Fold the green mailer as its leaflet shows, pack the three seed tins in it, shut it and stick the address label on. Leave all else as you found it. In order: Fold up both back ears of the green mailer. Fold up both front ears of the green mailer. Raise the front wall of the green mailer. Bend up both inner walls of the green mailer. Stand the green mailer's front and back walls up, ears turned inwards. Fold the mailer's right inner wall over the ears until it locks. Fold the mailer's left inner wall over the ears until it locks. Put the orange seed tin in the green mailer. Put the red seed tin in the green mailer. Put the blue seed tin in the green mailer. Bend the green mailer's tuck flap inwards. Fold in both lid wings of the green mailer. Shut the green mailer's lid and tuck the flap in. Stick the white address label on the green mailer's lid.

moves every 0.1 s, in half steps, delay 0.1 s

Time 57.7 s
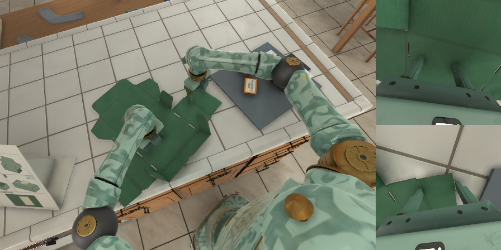C565 R501680372498600498565503576081e572622353 L458681316499600500565501576070e444616246

R480460480497498503507
R480458480482498515500
R483458483474500523500
R482460482474500523500
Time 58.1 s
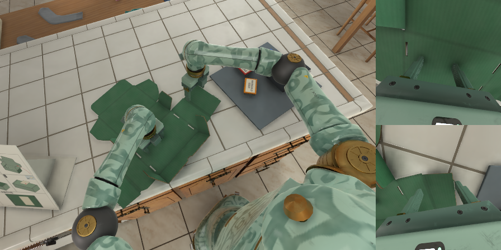C565 R498670369493599492565511576080e572618354 L458681316499600500565501576070e444616246

R479460476474500523500
R475462472473500524500
R472464472472500523500
R476462476473500521500
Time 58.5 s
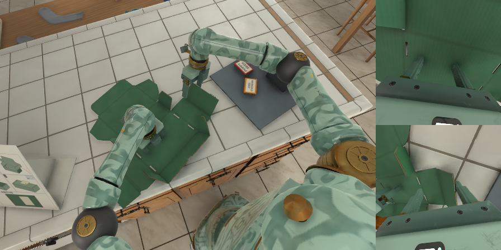C565 R495663365479595476561532572079e574618354 L458681316499600500565501576070e444616246

R490452490483500514500
R506444509493500507506
R523456528
R535482541499500501490
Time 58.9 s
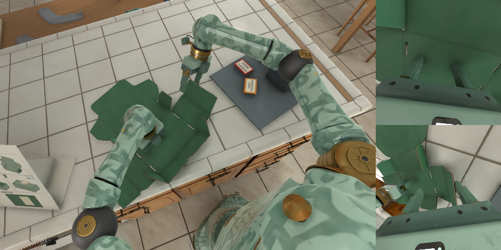C565 R494652364471590466558544568075e575616354 L458681316499600500565501576070e444616246

R541504547497500503483
R542520548496500501463
R544528547496500501500
R544530544497500503477
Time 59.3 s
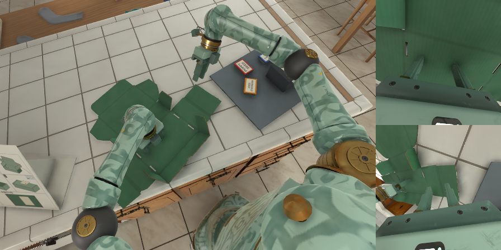C565 R503654374469588464557547567032e580615355 L458681316499600500565501576070e444616246

R544530544497500503500
R541528541497500503500 L500510500
R525526523 L500472500
R508520503499500501500 L499428496501500499492
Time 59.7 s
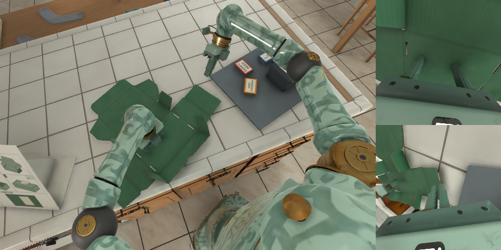C565 R512661384467586462556550566006e583619355 L458679316500600499565501576070e444615246

R504516493 L489402483503500497500
R504516490499500501504 L476410465506502494474
R503518492499500501504 L458446443509500492500
R501518493499500501496 L441478423511500489481
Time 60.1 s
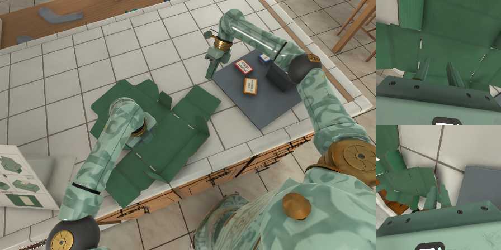C565 R513664382466585461555552565010e584621354 L454662311502600503565496576042e440606240

R501516493499500501500 L435494415513500487500
R503516492 L435496412513500487485
R504518493499500501500 L437496414513500487500
R504518493497500503495 L434498416513500487494
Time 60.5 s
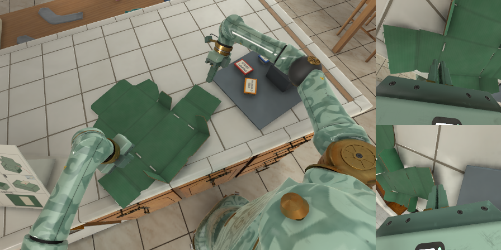C565 R513668381466585460555553565003e586623354 L440660293510599513564483575006e426608217

R503518492 L428502419516500484500
R503516492499500501500 L427502423518500482500
R504516493499500501500 L425502428521500482500
R503518494497500503500 L428508433521500482500
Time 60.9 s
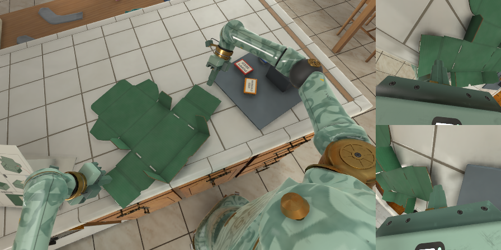C565 R514672379464584458554555564000e588625354 L425660276522594526561466572000e422613193

R503518494 L446528443521500482500
R504518493 L472552455520500483500
R504516493499500501500 L504576473516500484500
R504516493 L527586487511500489500
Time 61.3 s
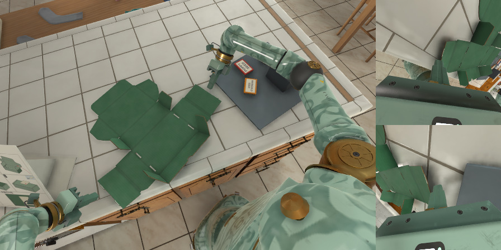C565 R514676378463583457553556563000e589627353 L416669264534585540555447565000e424620176

L523556497
R500502500499500501500 L510518499
hold
hold
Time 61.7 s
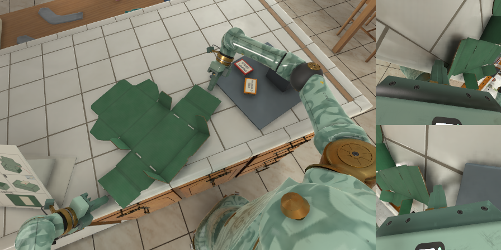C565 R515678378463582456553558562000e589628353 L420679264537582543553443563000e425626173

R482496482 L513484518
R462490465 L527468535
R463472463 L532458538
R470452467 L532454535
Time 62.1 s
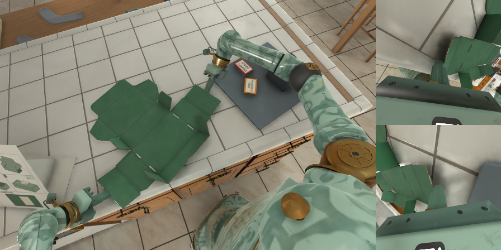C565 R510676373463582456553557562000e589629353 L423674269537582543553443563000e425625175

R469448463501500499500e497472506 L532456535496500504500
R465454459504500496500e489476506 L534460537491500508500
R465458459509500492500e484476504 L535462538490500510500
R465460459513500490500 L535462538487500510500
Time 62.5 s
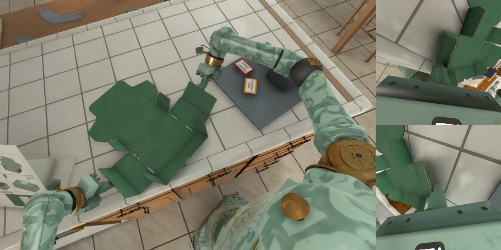C565 R503666365465584459554554564000e587624354 L430665277533585540555448565000e423621182

R465460456514500489500 L537464540487500510500
R463462455511500489500 L538468541487500510500
R461468455511500489500 L538472541489500511500e501462564
R459472453513500490500 L538476544489502511500
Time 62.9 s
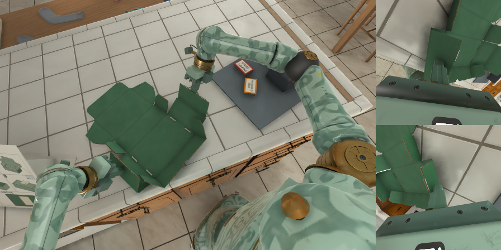C565 R494656355474591469560541569000e579616355 L439657287525592530559461570000e422613198

R459478450513498490500 L539482545487502510500
R458484449513498487500 L542488545487500510500
R456494448513500487500 L542496545489500511500
R455502449513500490500 L539500545489500511500
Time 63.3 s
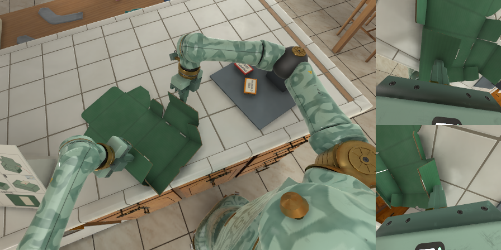C565 R486653345481596477562529573000e570612354 L446654296519596522562471573000e424608211

R455512449513500490500 L541508547489500511500
R461518455513500490500 L538514544490500510500
R476512470 L523510526494500506500
R494502491 L504502504
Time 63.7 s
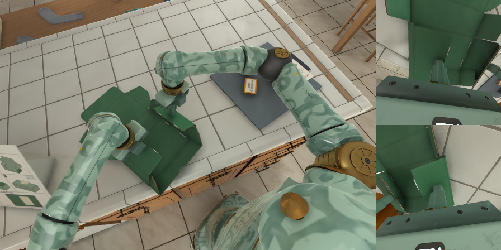C565 R477655335489598487564517575000e556609349 L454656305511598513564483575000e431604228

R518492521494500506500 L483490477506500494500
R537484543487500510500 L465480456513500490500
R546484552484500513500 L455482446516500487500
R548488554483500514500 L454488445516500487500
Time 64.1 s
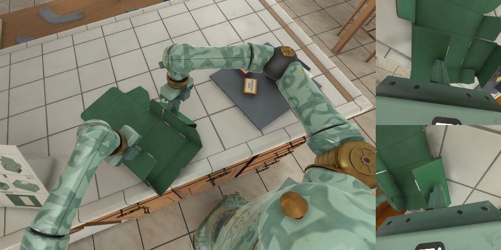C565 R483652342483596480562527574000e565610353 L448653298517596521563473573000e426605216

R549496555484500513500 L454496445514500486500
R548504554486500514500 L454506445514500486500
R546516552487500513500 L452518446514500489500
R544526550487500510500 L455528449513500490500
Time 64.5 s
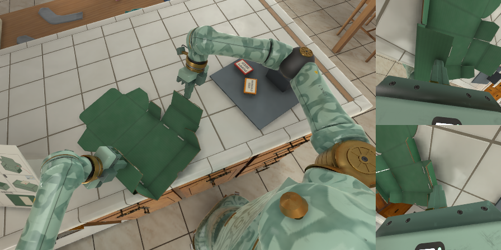C565 R494653354473591469559541570000e579615355 L438654286526591532559459569000e422612197

R544532550487500510500 L456534450511500489500
R537532548491500508500 L459528453510502490500
R504518552501502504500 L465474459508506497500
R472500556511502503500 L475418469507514504500
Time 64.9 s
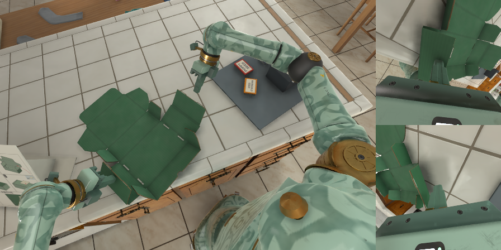C565 R499659365467587464556549567000e583619355 L429656276532587538558450564000e422616184

R455490556517500503500 L506410506513536516500
R450488558518500501500 L542432548520556526510
R445492552521502499500 L569466578524566530507
R439496541524504499500 L580492589525568531512
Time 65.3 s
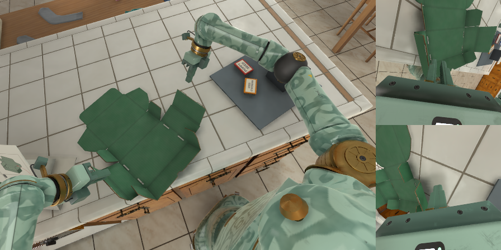C565 R489658378467591475556540572000e569617353 L436642284532587538584455531006e422612193

R432500520525504497500 L586516587524566530500
R429502503527504496500 L587532582524562527533
R431506490525506494500 L586542581524558524500
R431508481525506494500 L586550578523554526524
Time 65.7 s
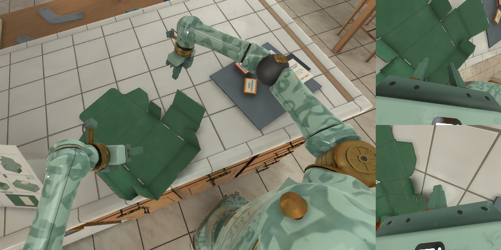C565 R476659380469594490558527576000e558615350 L452647301533587537595470486048e424616208

R431510479525504494500 L585554577521552524500
R435512477524504493500 L583554575523552523516
R439522476521506493500 L582560574520546520500
R446536477518506493500 L578568572516534516500
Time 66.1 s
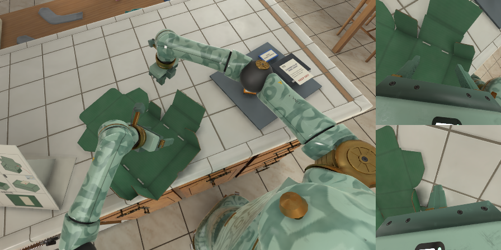C565 R462662375474596507562511578000e545614344 L470659317533587537584491446089e432625227

R459550479516504493500 L568580568510520510500
R472554480511502494500 L555584561
R484534487508502497500 L532554535
R494510494 L511518511
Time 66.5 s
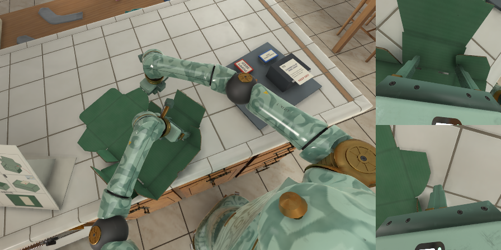C565 R454673371479596517564501577000e534618336 L484675331533587537576499435089e445635241

hold
R500498497500500500500 L499500499501500501500
hold
L500500500500500500500
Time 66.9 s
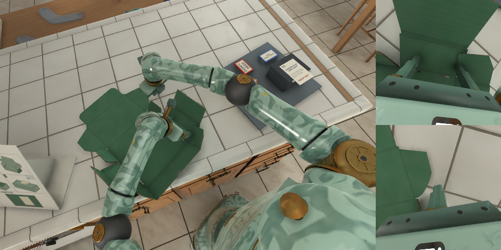C565 R454673371479596518565500576000e534619335 L484676332532587538576500435089e446636242

hold
L499498496
L486496480
L470494465
L465494459
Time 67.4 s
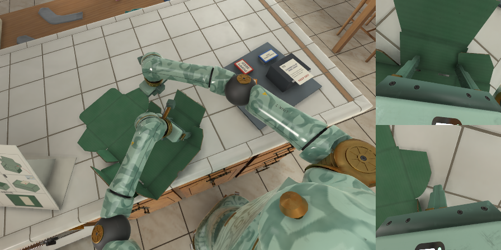C565 R454673371479596518565500576000e534619335 L482676329532587538576500435089e443637238

L466494457
L470500465500502500500
L479508473
L489508486
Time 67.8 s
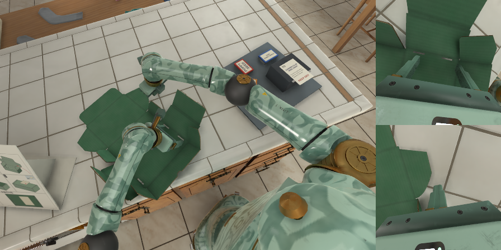C565 R454673371479596518565500576000e534619335 L475675322532586538576500435089e438637232

L497502494
hold
hold
R497454497 L496498493499500501500
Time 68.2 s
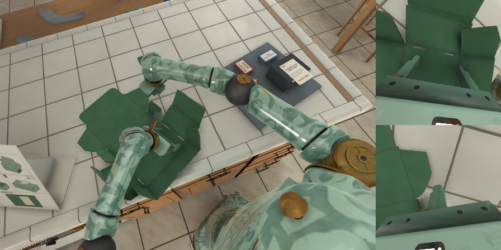C565 R454673371479596518565500576000e534619335 L474676320533587538576500435089e437638230

R500410492499500501500e503450508 L490498487496500504500
R516400473494498503500 L489498483496500504500
R534416455489498503500 L490500484496500504500
R550440439484498504500 L490500484496500504500
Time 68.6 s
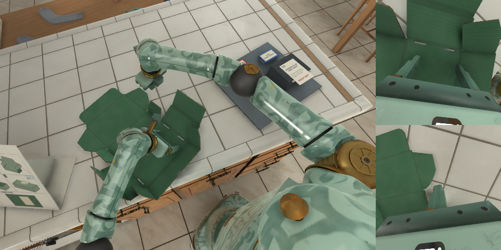C565 R457654366477596514564504577000e540609341 L471676317530588535576500435089e436636228

R564460425480496506500 L489500483494500503500
R572468420477496506500 L489500483494500503500
R572472420477496506500 L490498484496500504500
R575484422480494508500 L489498483
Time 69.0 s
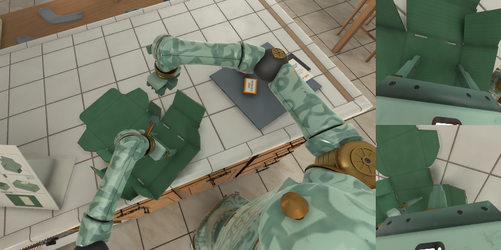C565 R471647349472596500562518577000e559608350 L469676313528590532576500435089e434635226

R579498427484494513500 L487500484497500503500
R581512434490494518500 L490500484496500504500
R584524439493494521500 L490498484496500504500
R584528442494494523500 L490498484494500503500
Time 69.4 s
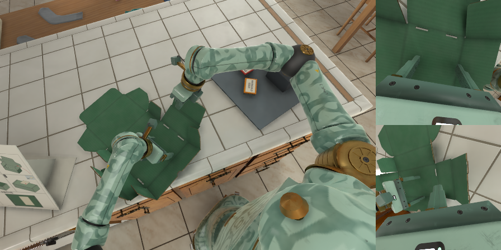C565 R486648337461592493556529578000e575611354 L466676310526592530576500435089e433634225

R581532442497494523500 L489500483494500503500
R572544445499494521500 L487500484496500504500
R555558451497494517500 L489502486496500504500
R520578463497496511500 L492508489497500503500
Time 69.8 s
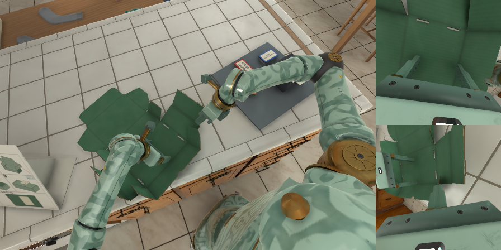C565 R504658324446583489546540579000e603621352 L464676306523594527576500435089e432632223

R487586479 L494512491499500501500
R480556489 L496516496
R486514494 L497516497
R492494494 L501516499
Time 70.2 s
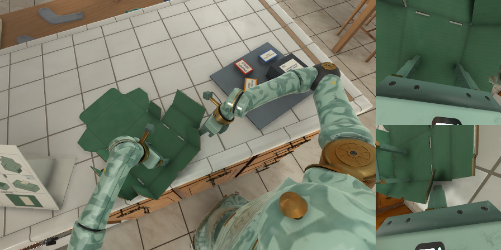C565 R501670321444582488545542579000e601628352 L463680305523594526576500435089e432634222

R490492493 L501514499
R476488490503504492500 L501512499
R462482487509508483500 L500512500499500501503
R456482484507508479500 L500512500499500501503
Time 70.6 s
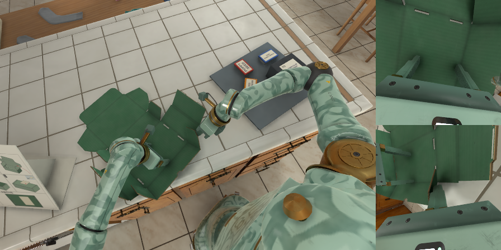C565 R497668319447585491548538579000e596627353 L463680305523594526576500435088e432634221

R455486483501506476500
R456494479493504473500
R460502472486502469500 L501512499
R472514463480500466500
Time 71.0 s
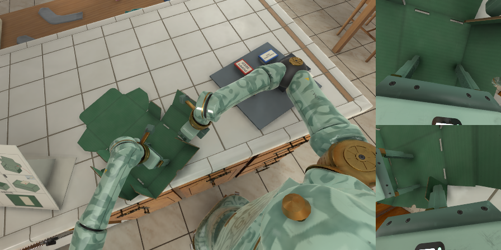C565 R487666314468594490558528576000e569621353 L462680305522594526576500435090e432634222

R482520459479500467500
R492514472486500480500
R499502493496500496500
R508488520510500516500
